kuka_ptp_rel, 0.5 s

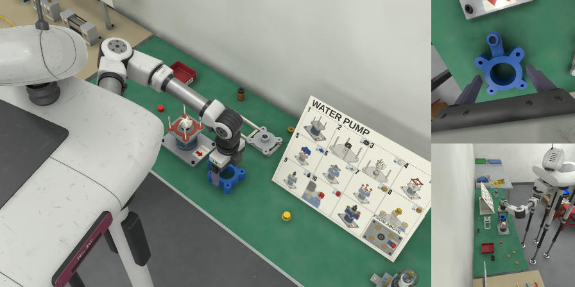R joints -36 94 107 130 98 75 9, 559 -162 40, 0 1 -100, 97 -22 -1, 92. Torso joints 668. Base. Camera -206 -543 1250, 55 30 -78, 47 -88 -1

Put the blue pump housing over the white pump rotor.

PTP_REL {A1 0.44, A2 -0.98, A3 1.77, A4 -0.70, A5 1.71, A6 -0.84, A7 -0.15}
GRIP(71.9)
